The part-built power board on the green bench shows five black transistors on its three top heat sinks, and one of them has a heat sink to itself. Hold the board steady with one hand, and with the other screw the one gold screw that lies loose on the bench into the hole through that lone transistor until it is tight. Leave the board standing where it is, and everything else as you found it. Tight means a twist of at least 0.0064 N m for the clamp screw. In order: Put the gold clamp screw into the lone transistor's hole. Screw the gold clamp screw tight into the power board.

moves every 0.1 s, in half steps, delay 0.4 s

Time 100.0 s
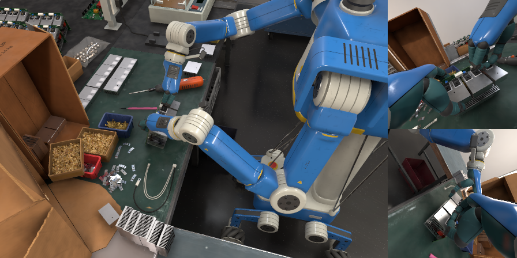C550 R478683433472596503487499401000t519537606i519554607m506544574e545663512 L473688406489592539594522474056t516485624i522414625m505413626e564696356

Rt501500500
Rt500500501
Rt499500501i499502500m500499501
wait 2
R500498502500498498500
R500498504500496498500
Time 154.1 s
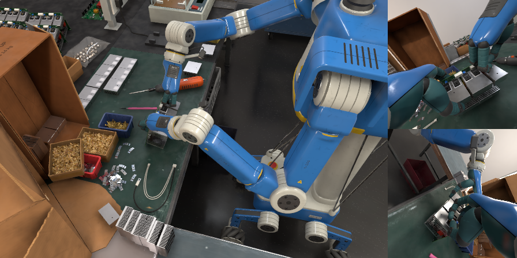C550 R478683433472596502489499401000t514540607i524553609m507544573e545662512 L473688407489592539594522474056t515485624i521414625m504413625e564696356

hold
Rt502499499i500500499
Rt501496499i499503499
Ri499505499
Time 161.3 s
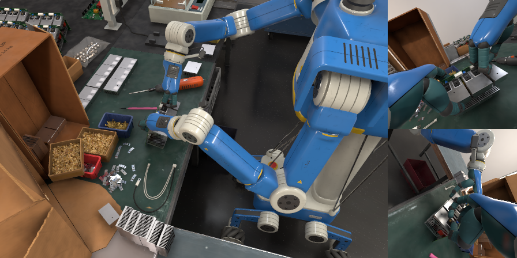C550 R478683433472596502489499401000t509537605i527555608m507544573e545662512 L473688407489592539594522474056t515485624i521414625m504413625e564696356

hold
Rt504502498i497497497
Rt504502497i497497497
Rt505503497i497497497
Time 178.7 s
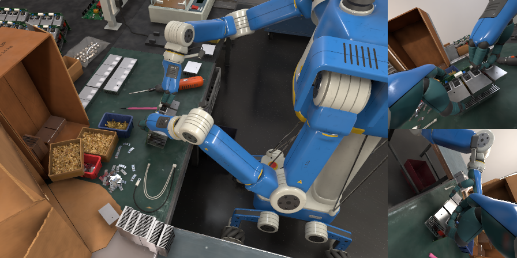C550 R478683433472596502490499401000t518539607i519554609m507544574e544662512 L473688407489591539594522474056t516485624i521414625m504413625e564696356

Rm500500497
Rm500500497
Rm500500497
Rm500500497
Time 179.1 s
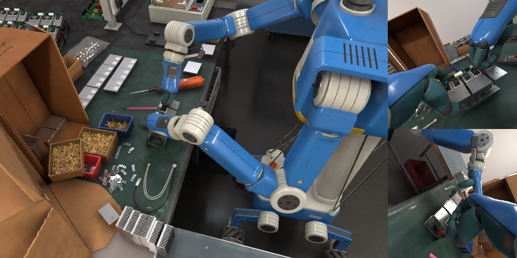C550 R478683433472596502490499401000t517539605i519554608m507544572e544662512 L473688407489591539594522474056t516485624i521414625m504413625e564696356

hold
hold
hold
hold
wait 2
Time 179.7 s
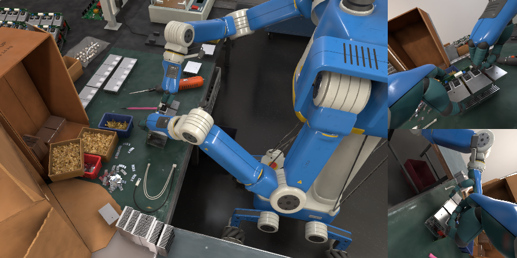C550 R478683433472596502490499401000t518540605i519553608m507544567e544662512 L473688407489591539594522474056t516485624i521414625m504413625e564696356

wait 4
R500498502i500498499
R500500500500498500500t500499501i500501500m500500503 Lt499465490i500525496m500514499
Rt500497501i499504500
Rt500496501i499505500m500498505
Rt500495502
Rm499499503
Rt500499501m499501502
R500498500
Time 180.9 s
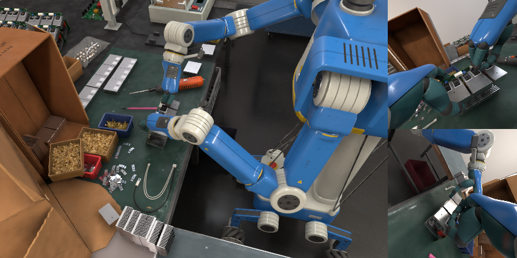C550 R478683433472596502491499400000t518539605i519555608m507544569e544662512 L473688407489591539594522474056t516485624i522414625m504413625e564696356

R498498500500502500500m500501501
Rm500501501
hold
R500500500
hold
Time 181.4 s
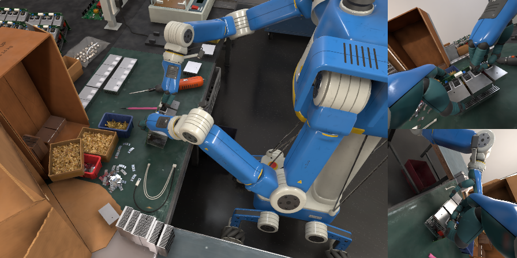C550 R478683433472596502490499400000t518536606i518559608m506543573e544662512 L473688407489591539594522474056t516485624i522414625m504413625e564696356

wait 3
R500500500500498500500
hold
Rt500499500
hold
Rt500504500i501495500
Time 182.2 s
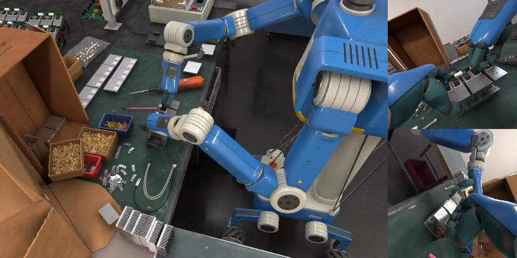C550 R477683433472596502490499401000t518536606i518559608m506543574e544662512 L473688407489592539594522474056t516485624i522414625m504413625e564696356

hold
Ri500500499
Rt500498499i500498498
Rt500500498i500495497m500500498
Ri501495498m500500497
Rm500500497
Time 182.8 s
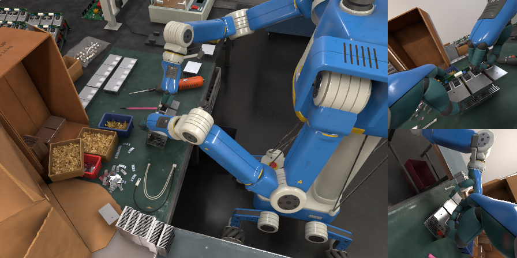C550 R477683433472596502491499400000t517537606i519557609m506543574e544662512 L473688407489591539594522474056t516485624i522414625m504413625e564696356

Rm500500497
Rm500500497
Rm500500497
Rm500500497
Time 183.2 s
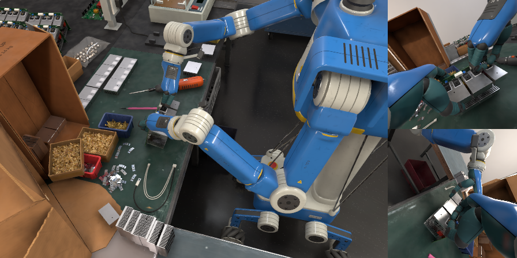C550 R477684433472596502491499400000t517537605i518557608m506544572e544662512 L473688407489591539594522474056t516485624i522414625m504413625e564696356

hold
hold
R500498502 L500498502500500500500
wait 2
Ri500497499
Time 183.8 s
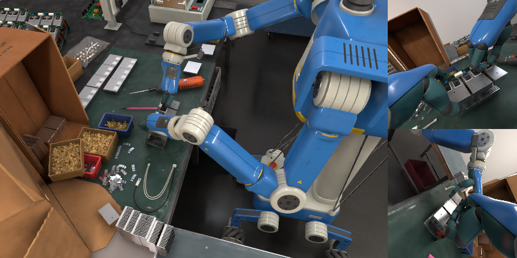C550 R477684433472596502490499400000t517536605i519557608m506544567e544662512 L473688407489591539594522474056t516485624i522414625m504413625e564696356

hold
hold
R502498502t500501500i500499499
R502496502t500499500i500501500 L502500500
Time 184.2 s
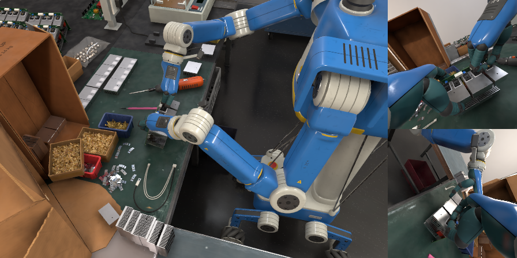C550 R477684433473596502491499400000t517536605i519557608m506544567e544662511 L473687407489591539594522475056t515485624i522414625m504413626e564696356

R504496504t500498500 L502502500
R504496506500502500500t500499500i500501500
hold
Rt500501500 L502504502
hold
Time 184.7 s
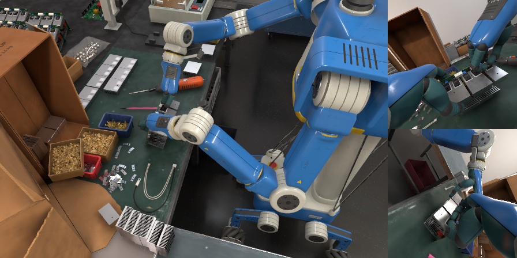C550 R477684433472596502490499400000t517536605i518557608m506544567e544662512 L473687407489591539594522475056t515485624i522414625m504413626e564696356

Ri501498499
R502498502
Ri500498498 L502504500
hold
Ri500497498
hold
Ri501497498
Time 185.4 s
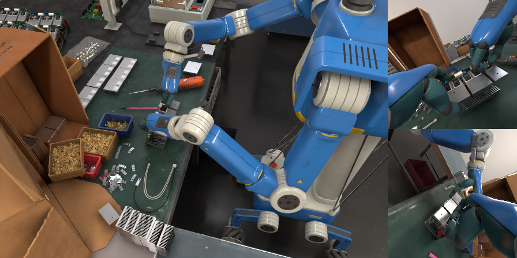C550 R478683433473596502490499401000t517536605i518559608m506544567e544662512 L473688407489591539594522475056t515485624i522414625m504413626e564696356

hold
R502496500i501496498
R502494500
R502492500494500500500i500500499m500500502
R502494502490498501500t500499501i499503501m500500504
R502498504490498501500m500500505
Rm500500505
Rm500500502
Rm500500502
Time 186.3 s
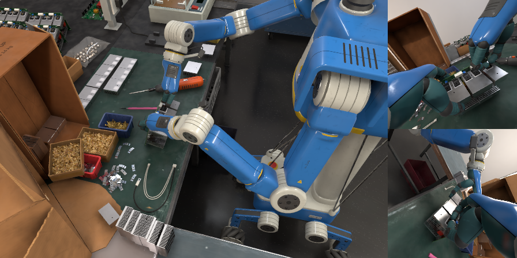C550 R478683433472596500490497401000t517536605i519557607m506544568e545663513 L473688407489591539594522475056t515485624i522414625m504413626e564696356

Lt501465491
hold
hold
R502496498
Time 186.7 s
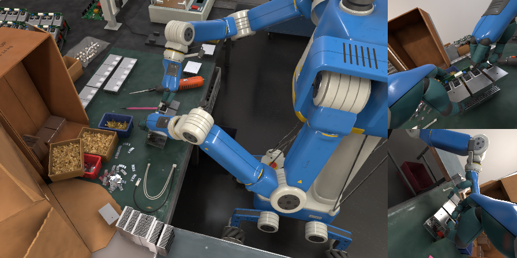C550 R478683433472596496490493401001t517535606i518559608m506543574e546664513 L473688407489591539594522475056t515485624i522414625m504413626e564696356

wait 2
Rt500501500i500498500
Rt500502499i500498499
Rt500501500i500499500
Rt500502499i500498499
Rt501505498i501495498m500500498
Rt501507496i501493496m500500497
R500500500t500498501i500501501m500500501
R500502500
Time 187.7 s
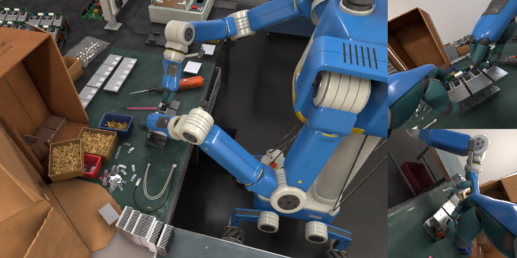C550 R478683433472596496490494401000t517536606i518558607m506543574e546664513 L473688407489591539594522475056t515485624i522414625m504413626e564696356

hold
R502500500
hold
hold
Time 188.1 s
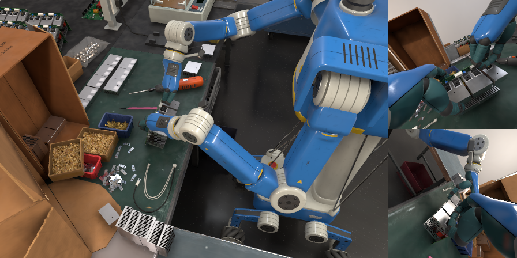C550 R478683433472596496490493401000t518540604i519554605m506543572e546664513 L473688407489591539594522475056t515485624i522414625m504413626e564696356

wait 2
R500498500504500502500
R500500500506502501500
R500500500
R500498500502500500500
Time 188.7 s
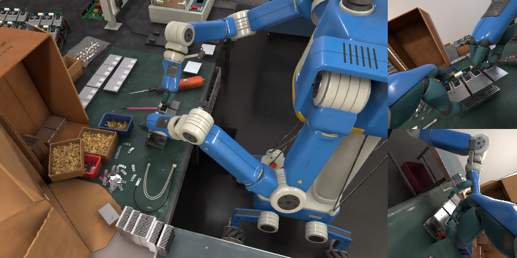C550 R478683433472596496490494401000t518536606i519557608m506543574e546664513 L473688407489591539594522475056t515485624i522414625m504413626e564696356

hold
hold
R502500502
hold
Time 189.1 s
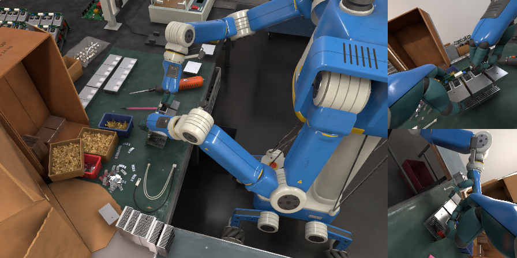C550 R478683433472596499490496401000t518536606i519557608m506543574e545663513 L473688407489591539594522475056t515485624i522414625m504413626e564696356

hold
hold
Rt500505500i500495500 Lt502465490i499525497m500514498
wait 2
Rt500500499i500499499
Rt501502498i501497498m500500498
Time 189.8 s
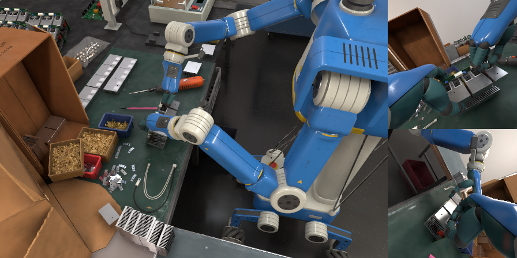C550 R478684433472596500490497401000t518536606i519557608m506543574e545663513 L473688407489591539594522475056t515485624i522414625m504413626e564696356

Rm500500497
Rt500502499m500500497
Rm500500497
Rm500500497
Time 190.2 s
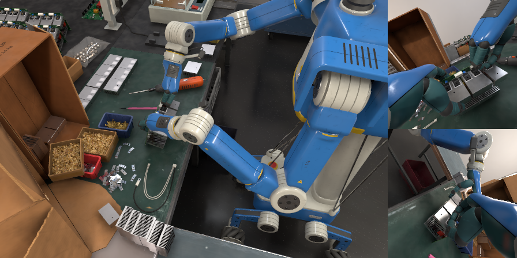C550 R478683433472596500490497401000t518539606i519555608m506543574e545663513 L473688407489591539594522474056t516485624i522414625m504413625e564696356

Rm500500497
hold
Rm500501498
hold
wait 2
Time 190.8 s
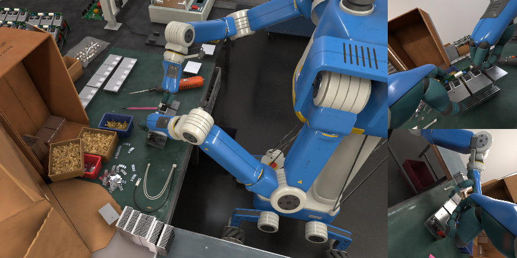C550 R478683433472596500490497401000t518538606i519554608m506543568e545663513 L473688407489591539594522474056t516485624i522414625m504413625e564696356

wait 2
Rt500500499i500500499m500500501
Rt500497500i501504500m500500502
Rt499496500i501505500m500500503
Rt496497500i503503500m500500503
Rt493500500i506499500m500500503
Rt492503500i506497500
Rt495504500i504496500m500500502
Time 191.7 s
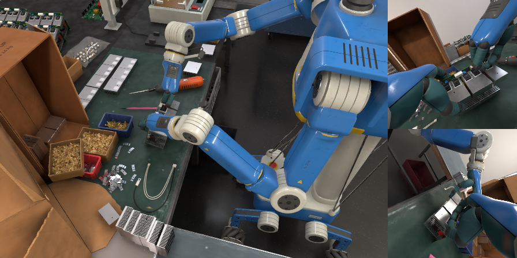C550 R478684433472596500490497401000t518537605i520557608m506544568e545663513 L473688407489591539594522474056t516485624i522414625m504413625e564696356

Rt499504500i500496500
Rt503505500i497495499
Rt505505499i496494499
Rm500500501
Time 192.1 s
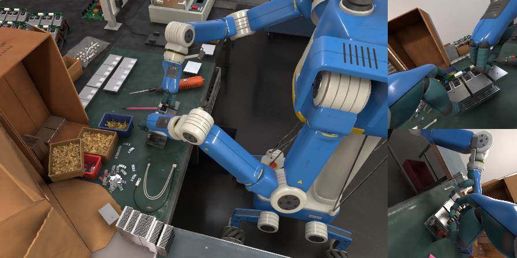C550 R478684433472596500490497401000t511537605i525557608m506544571e545663513 L473688407489591539594522474056t516485624i522414625m504413625e564696356

Rt505502499i498497499
hold
Rt505502499i497498498
Rt505502499
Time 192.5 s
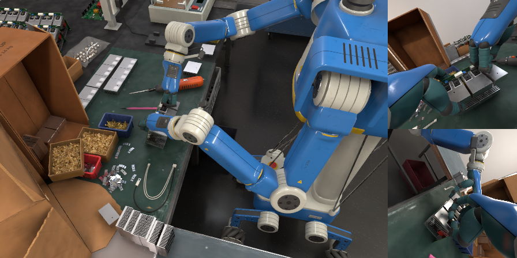C550 R478684433472596500490497401000t511541606i525552608m506544572e545663513 L473688407489591539594522474056t516485624i522414625m504413625e564696356

Rt506502498i497498498
Rt507502498i498497498
hold
hold
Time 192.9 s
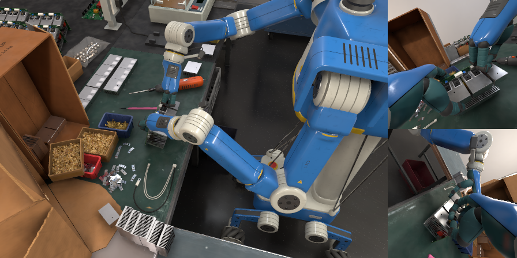C550 R478683433472596500490497401000t512541606i523553609m506544573e545663512 L473688407489591539594522474056t516485624i522414625m504413625e564696356

Rt504497500i499502500
Rt504494500i499505500
Ri499506500
Rt499496500i501504500m500500501
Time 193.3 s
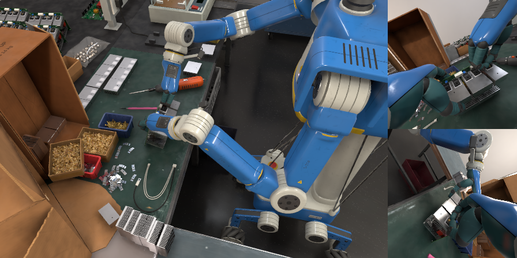C550 R477683433471596500490497401000t515541606i519553608m506544573e545663512 L473688407489591539594523474056t516485624i522414625m504413625e564696356

Rt494499501i506501501
Rt491502501i508498501
Rt492503500i507497500
Rt496504500i502496500
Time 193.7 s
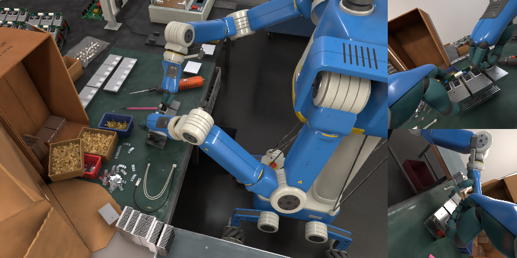C550 R478684433472596500490497401000t519536605i519557607m506544573e545663513 L473688407489591539594523474056t516485624i522414625m504413625e564696356

Rt501505500i498495499
Rt504506499i496494499
Rt505504499
hold
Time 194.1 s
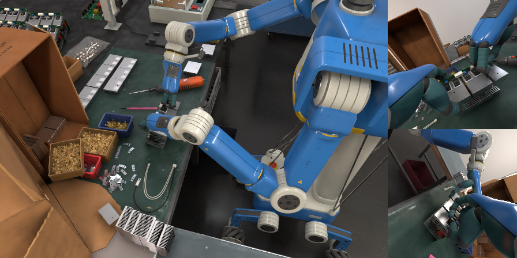C550 R478683433472596500490497401000t511537606i526557608m506544574e545663513 L473688407489591539594522474056t516485624i522414625m504413625e564696356

Ri498497498
Rt504501499i497497498
Rt505501499i497498498
Rt506501499i497498498
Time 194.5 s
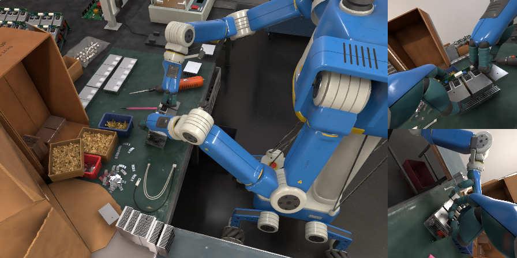C550 R478683433472596500490497401000t512542606i524552608m506544574e545663513 L473688407489591539594522474056t516485624i522414625m504413625e564696356

hold
Rt506501499i498497499
hold
hold
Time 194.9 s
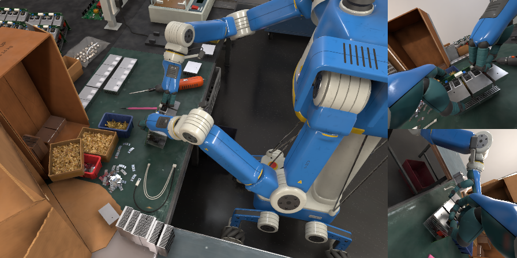C550 R477683433472596500490497401000t513541606i522553608m506544574e545663512 L473688407489591539594522474056t516485624i522414625m504413625e564696356

Rt504499499i500501499
Rt504495500i499505500
Rt504494501i499506501
Ri499505501
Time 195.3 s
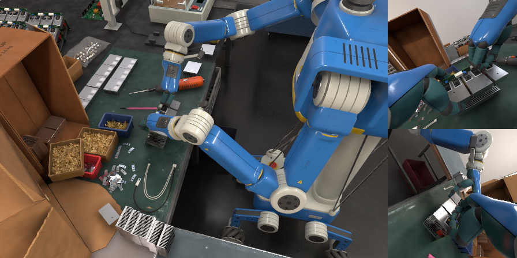C550 R477683433472596500490497401000t515541606i519553608m506544574e545663512 L473688407489591539594523474056t516485624i522414625m504413625e564696356

Rt500497501i500503501
Rt499498500
Rt498499500i501501500
Rt500501500i499500500
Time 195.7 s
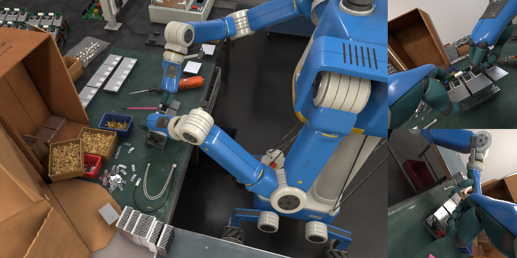C550 R478683433472596500490497401000t519536606i518557608m507544574e545663513 L473688407489591539594523474056t516485624i522414625m504413625e564696356

Rt500500501i499501500
Rt499499501
Rt499500501i500499500
R502498500500498500500t499501500i500498499
R502496500502494500500t500504498i501495498m500499497
R502494500504492500500t501506497i501494497m500500497
R504494498504490498500t500499501i500501501m500500501
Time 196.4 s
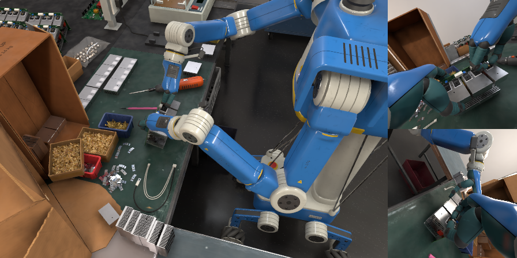C550 R478683433472596500490497401001t518535606i518559608m507544574e545663513 L473688407489591539594522474056t516485624i522414625m504413625e564696356

R504496498504482498500
R502496498508472497500
R500498500510466497500
R500498498510468497500
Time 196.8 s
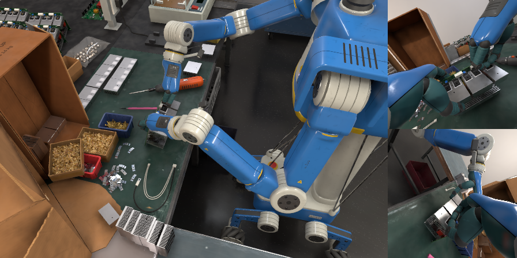C550 R478683433472596500494499400000t518540604i519554605m507544571e545662512 L473688407489591539594522474056t516485624i522414625m504413625e564696356

R502500500506478500500
R502500500
R500502502500498500500
Lt503465490i498526496
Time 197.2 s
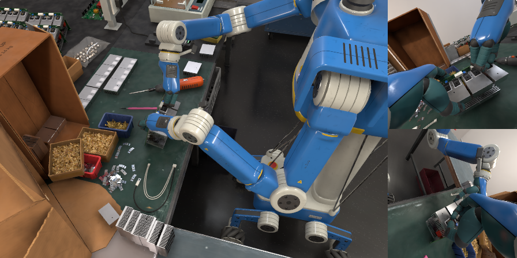C550 R478683433474597500515504401000t517536606i519558608m507544574e541658510 L473688407489591539594522474056t516485624i522414625m504413625e564696356

hold
hold
hold
hold
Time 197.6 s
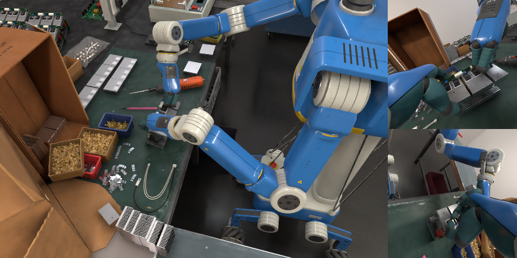C550 R478683433474597500522506403000t517536606i519558608m507544574e540656509 L473688407489591539594522474056t516485624i522414625m504413625e564696356

hold
Rt500504500i500495500
hold
Rt500504500i500495500
Rt500499500i500499500
Rt501503497i501496497m500500499
Rt501507495i501493495m500500497
Rt501510494i502491494
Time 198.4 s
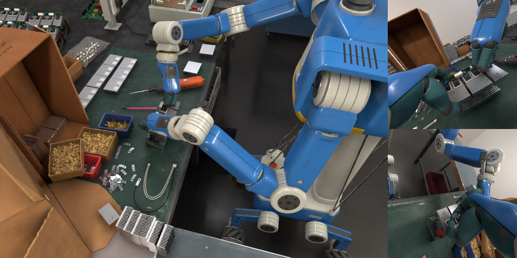C550 R478683433474597500522506403000t517538606i519555608m507544574e540656509 L473688407489591539594523474056t516485624i521414625m504413625e564696356

Rt501509495m500500497
Ri502490494m500500497
Rm500500497
Rm500500497
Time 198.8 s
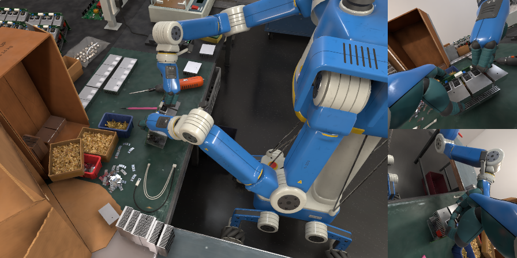C550 R478684433474597500522506403000t518538606i519554608m507544572e540656509 L473688407489591539594523474056t516485624i521414625m504413625e564696356

R502500500500502500500
R502498502498508500500m500500497
R502498502496516500500
R502498502492524503500m500500497
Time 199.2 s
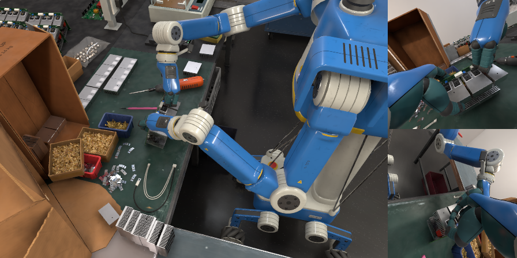C550 R478683433474597500522506403000t518538606i521554608m507544568e539656509 L473688407489591539594523474056t516485624i521414625m504413625e564696356

R502498502492528503500
R502498502492530503500
R500498502492530503500t502510495m500501499
R500498502490530503500
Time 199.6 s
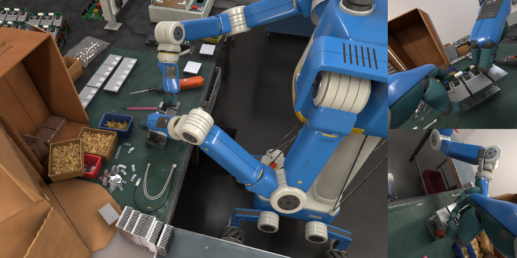C550 R478683433474597500513504401000t518538606i521554608m507544565e540657509 L473688407489591539594523474056t516485624i521414625m504413625e564696356

R500498502492526503500
R500498502494522502500
R500498502496516502500
hold
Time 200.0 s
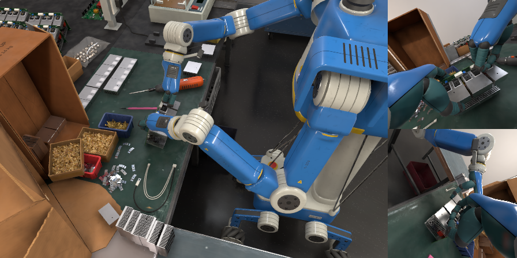C550 R478683433472596500491498400000t517539606i521554608m507545563e544662512 L473688407489591539594523474056t516485624i521414625m504413625e564696356

R500498500498502500500
hold
hold
Rt502506497i500493496
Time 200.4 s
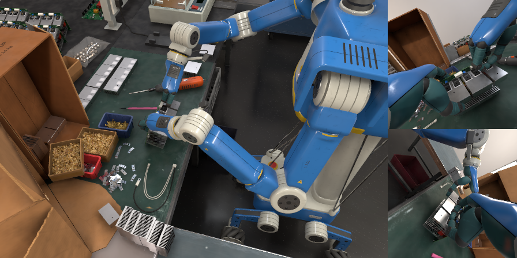C550 R478683433471596501477494403000t517539606i521554608m507545563e547665513 L473688407489591539594523474056t516485624i521414625m504413625e564696356

Rt501501499i500498499
Rt500498500i500502500
Rt500496500i500504500
Ri500504500
R502498500t500498500i499504500m500499503
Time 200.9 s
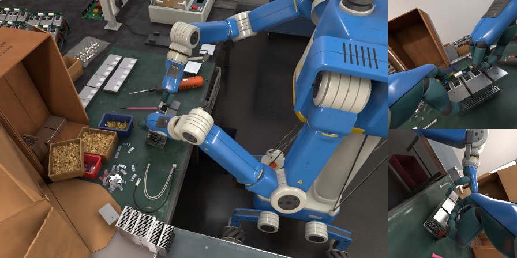C550 R478683433471596500477493403000t517539606i521554608m507545563e547665513 L473688407489591539594523474056t516485624i521414625m504413625e564696356

Rm500499507
Ri499501500m500498507
Ri499500500m500500506
Ri499500500m500500504
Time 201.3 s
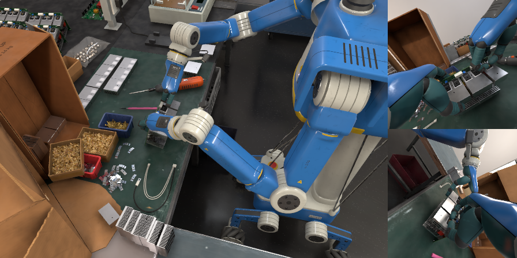C550 R478683433471596500477493403000t517536606i521557608m507545563e547665513 L473688407489591539594523474056t516485624i521414625m504413625e564696356

Rt501500501i499500500m499500503
hold
Rm500500501
R502498500502496500500t500500499i499499499
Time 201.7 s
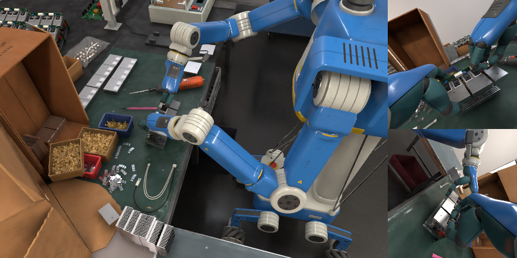C550 R478683433471596500477493403001t517535606i520559608m507543571e547665513 L473688407489591539594523474056t516485624i521414625m504413625e564696356

R502496500504488500500t500502498i500497498m500500499
R502494500506480500500t501504498i501495498m500500497
R502496500508474497500t501505498i501495498m500500497
R502496500508470497500t500499501i500502501m500501502
R500498498508468497500m500500502
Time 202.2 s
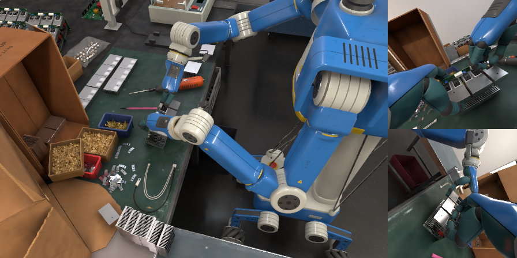C550 R478683433471596500479494402000t518535606i518559608m506543574e547664513 L473688407489591539594523474056t516485624i521414625m504413625e564696356

R500498498510466497500m500500502
R502498498510466497500m500500501
R502498498508470497500
R500500500506484498500
